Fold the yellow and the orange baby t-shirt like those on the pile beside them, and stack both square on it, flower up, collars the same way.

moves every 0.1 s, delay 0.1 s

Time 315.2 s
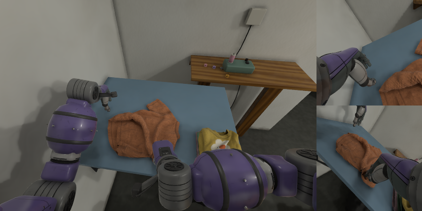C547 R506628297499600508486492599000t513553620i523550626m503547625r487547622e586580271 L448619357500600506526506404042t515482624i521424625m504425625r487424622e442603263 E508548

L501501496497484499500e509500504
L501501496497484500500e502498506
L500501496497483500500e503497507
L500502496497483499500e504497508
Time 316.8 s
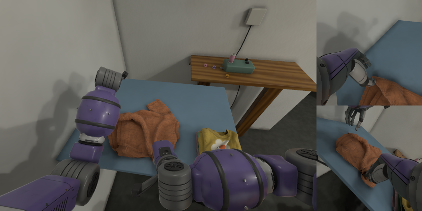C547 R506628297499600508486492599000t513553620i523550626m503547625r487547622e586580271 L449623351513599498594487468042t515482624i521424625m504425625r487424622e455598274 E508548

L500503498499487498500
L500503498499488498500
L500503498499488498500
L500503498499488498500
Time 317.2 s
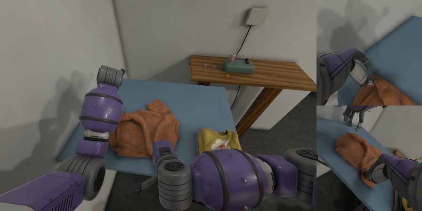C547 R506628297499600508486492599000t513553620i523550626m503547625r487547622e586580271 L449624350517599499598483486042t515482624i521424625m504425625r487424622e458597276 E508548

L500502498499490498500
L500502498499491498500
L500502499499492498500
L500502499499493498500
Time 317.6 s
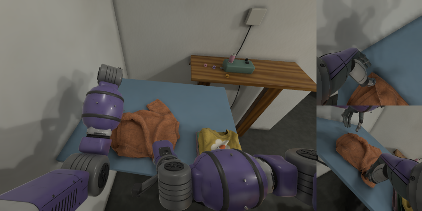C547 R506628297499600508486492599000t513553620i523550626m503547625r487547622e586580271 L449625349520598500598480500042t515482624i521424625m504425625r487424622e460596277 E508548

hold
L500500500500498500500
L500500500
hold
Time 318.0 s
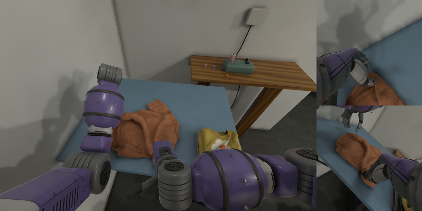C547 R506628297499600508486492599000t513553620i523550626m503547625r487547622e586580271 L449625349521598501598479504042t515482624i521424625m504425625r487424622e461596278 E508548

hold
L501502500500502499500
L501505501500505499500
L501507501500507499500
L501508501500507498500
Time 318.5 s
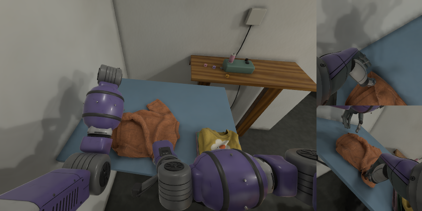C547 R506628297499600508486492599000t513553620i523550626m503547625r487547622e586580271 L449627349522598500598478498042t515482624i521424625m504425625r487424622e460596277 E508548

L502509501500508497500
L502510501500509497500
L502510501500509498500
L502509501500508498500
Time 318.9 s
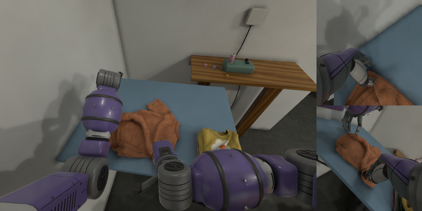C547 R506628297499600508486492599000t513553620i523550626m503547625r487547622e586580271 L450631350525597496596475486042t515482624i521424625m504425625r487424622e459598275 E508548

L502507501500507498500
L501505501500506499500
hold
L500502500
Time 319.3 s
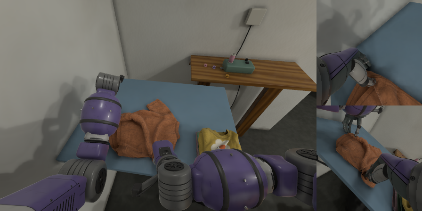C547 R506628297499600508486492599000t513553620i523550626m503547625r487547622e586580271 L451633350526596494594473478042t515482624i521425625m504425625r487424622e458598274 E508548

L500501500500500499500
hold
hold
L501501500500500501500t500497500i500502500m500503500r500503500
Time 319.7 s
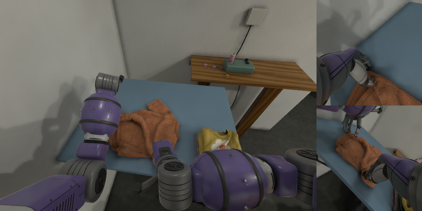C547 R506628297499600508486492599000t513553620i523550626m503547625r487547622e586580271 L451633350527596494594472478042t515482624i521425625m504425625r487424622e458598274 E508548

L502501500t500495500i500504500m500505500r500505500
L502501500500500501500t500495500r500505500
L502500500500500501500t500496500i500504500m500505500r500505500
L501500499500500501500t500496500i500504500m500505500r500505500
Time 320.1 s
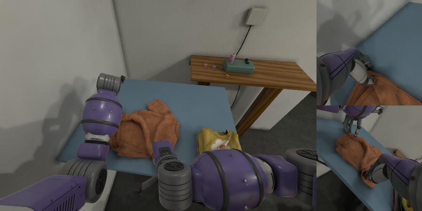C547 R506628297499600508486492599000t513553620i523550626m503547625r487547622e586580271 L451633350525597494594474478033t515477624i521429625m504430625r487429622e458598274 E508548

L501500499500500501500i500504500m500505500r500505500
L501500500500500502500t500496500i500504500m500505500r500505500
L502500500t500496500i500504500m500505500r500505500
L502500500501500501500t500496500i500504500m500505500r500505500
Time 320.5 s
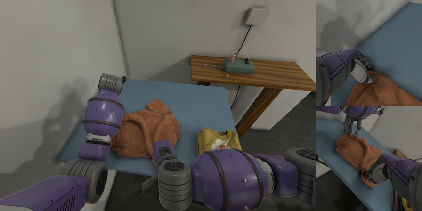C547 R506628297499600508486492599000t513553620i523550626m503547625r487547622e586580271 L452633350523597494595476478023t515473624i521434625m504436625r487436622e459598274 E508548

L501500500501500501500t500496500i500504500m500505500r500505500
L501500500t500496500i500504500m500505500r500505500
L501500499500500501500t500496500i500504500m500505500r500505500
L502500499500500502500t500496500i500504500m500505500r500505500
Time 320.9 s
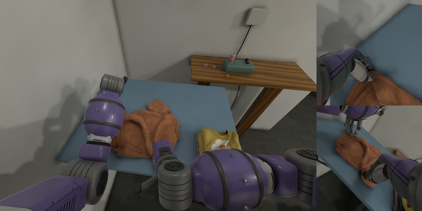C547 R506628297499600508486492599000t513553620i523550626m503547625r487547622e586580271 L452633350522597495595477478013t515468624i521439625m504442625r487442622e459599273 E508548

Lt500495500i500504500m500505500r500505500
L502500500500500501500t500495500i500504500m500505500r500505500
L501500500500500501500t500495500i500505500m500505500r500506500
L501500500501500502500t499495500i500505500m500506500r500506500
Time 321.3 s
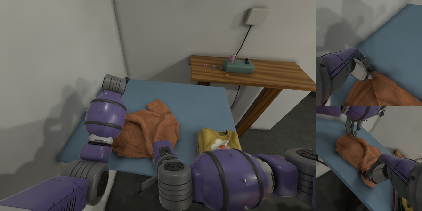C547 R506628297499600508486492599000t513553620i523550626m503547625r487547622e586580271 L453633350520598495595479478002t516463625i521444625m504448626r487448622e460599273 E508548

L501501500t499495500i500505500m500505500r500505500
Lt500494500i500505500
Lt500492499i500506499
Lt500495498i500506498
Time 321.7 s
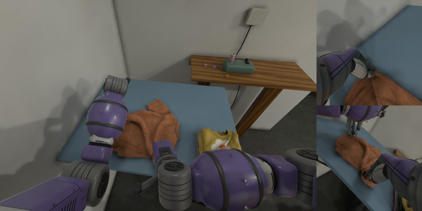C547 R506628297499600508486492599000t513553620i523550626m503547625r487547622e586580271 L453634350519598496596481478000t515463626i521447626m503450627r487453622e460599273 E508548

Lt502478492i499512495m501508496
Lt504463482i498520491m502513493
Lt507452471i497527485m502516490
hold
hold
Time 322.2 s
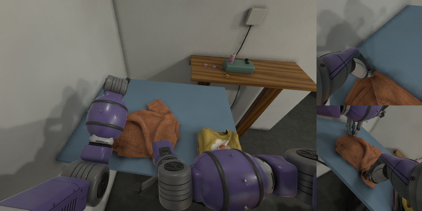C547 R506628297499600508486492599000t513553620i523550626m503547625r487547622e586580271 L453634350519598496596481478000t515461625i522447626m504452626r487453622e460599273 E508548

L500499500t506454472
L500497500500503501500e495500500
L500495501501505503500
L500493502501507504500
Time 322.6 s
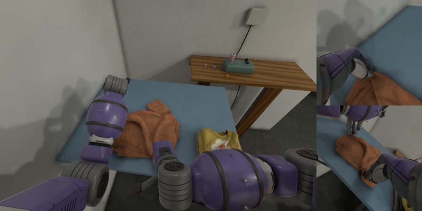C547 R506628297499600508486492599000t513553620i523550626m503547625r487547622e586580271 L453633350518598496595482476000t516461625i522447626m504452626r487453622e458599272 E508548

L499491503501509504500
L499490503502510505500
L499490503502511505500
L499490503502512505500
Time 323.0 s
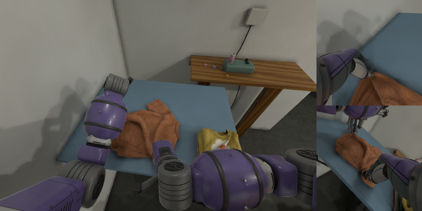C547 R506628297499600508486492599000t513553620i523550626m503547625r487547622e586580271 L453629351510599496592489463000t516461625i522447626m504452626r487453622e456600272 E508548

L498489504503514504500
L498489504504515504500
L497488505504515504500
L498489505504515504500e479500497
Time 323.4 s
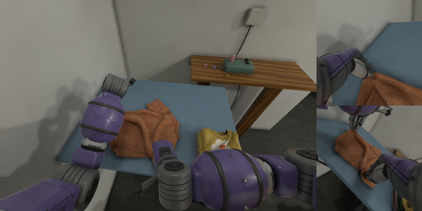C547 R506628297499600508486492599000t513553620i523550626m503547625r487547622e586580271 L451625352503600499584497445000t516461625i522447626m504452626r487453622e451600270 E508548

L497489505504515504500e477499497
L497490505504514504500
L497490506504513504500
L498491505503513503500
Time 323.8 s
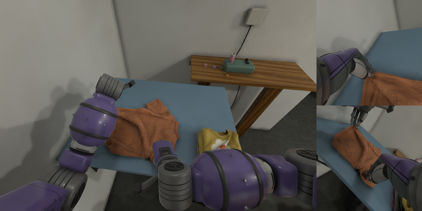C547 R506628297499600508486492599000t513553620i523550626m503547625r487547622e586580271 L450620355498600504572504431000t516461625i522447626m504452626r487453622e445600269 E508548

L498492505503512503500
L498493505503511503500
L498494504503510503500
L498495504502509502500
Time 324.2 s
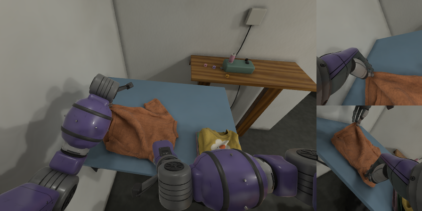C547 R506628297499600508486492599000t513553620i523550626m503547625r487547622e586580271 L449617357494599509557511419000t516461625i522447626m504452626r487453622e439600267 E508548

L498496503502507502500
L498497502501504501500
hold
hold
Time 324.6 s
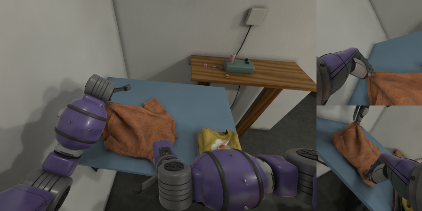C547 R506628297499600508486492599000t513553620i523550626m503547625r487547622e586580271 L448615358493599512549514414000t516461625i522447626m504452626r487453622e436599267 E508548

hold
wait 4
R501501498
R502502496
R502503494499500500500
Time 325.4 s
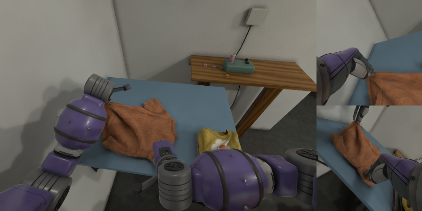C547 R506628297499600508486492599000t513553620i523550626m503547625r487547622e586580271 L448615358493599512550514414000t516461625i522447626m504452626r487453622e437599267 E508548

R502504493498500500500
R502504492
R503504492498500500500
R503503493
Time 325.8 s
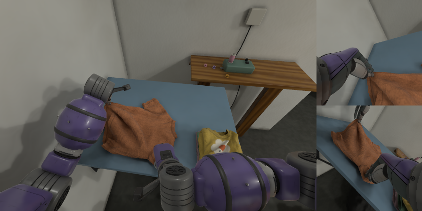C547 R507629294499600507486493599000t513553620i523550626m503547625r487547622e587581269 L448615358493599512550514414000t516461625i522447626m504452626r487453622e437599267 E508548

R502502495
hold
hold
hold
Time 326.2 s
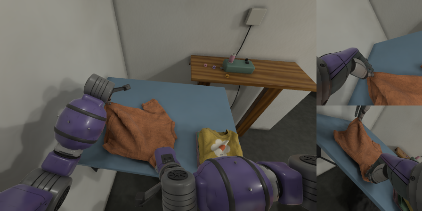C547 R507630292499600505486494599000t513553620i523550626m503547626r487547622e587582269 L448615358493599512550514414000t516461625i522447626m504452626r487453622e436599267 E508548

Rt507529480i495474486
Rt506520488i496480490m502493495r500504501
Rt503496499i499498497m500508499r499515501
Rt502472504i500517500m499518500r499526502
Rt501467505i498523500m499519501r500519500
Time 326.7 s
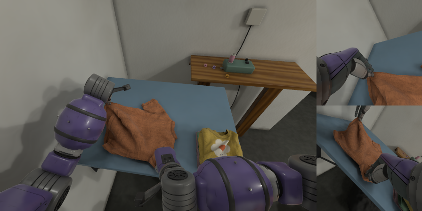C547 R507630292499600505486494599000t514553619i523551625m503551625r487556623e587582269 L448615358493599512550514414000t516461625i522447626m504452626r487453622e436599267 E508548

Rt502459506i497524500m500515501r501508498
Rt501477502m501511500r501504498
Rt500495500i499503499
Rt500503500i500498500m501504500
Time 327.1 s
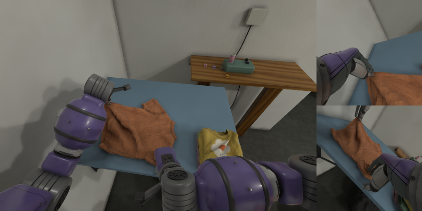C547 R507630292499600505486494599042t515516624i520575625m503570625r487571621e587582269 L448615358493599512550514414000t516461625i522447626m504452626r487453622e436599267 E508548

Rt500505500
hold
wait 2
R500501500
R500500500
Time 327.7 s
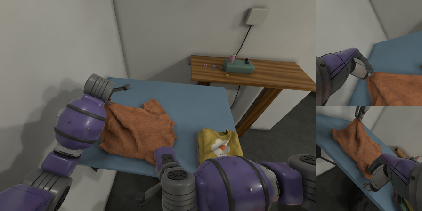C547 R507630292499600505486494599037t515521624i521573625m504572625r487573622e587582269 L448615358493599512550514414000t516461625i522447626m504452626r487453622e436599267 E508548

R500496500500499500500
R500491500500498500500e502493505
R500488500501497500500
R500486501501497500500
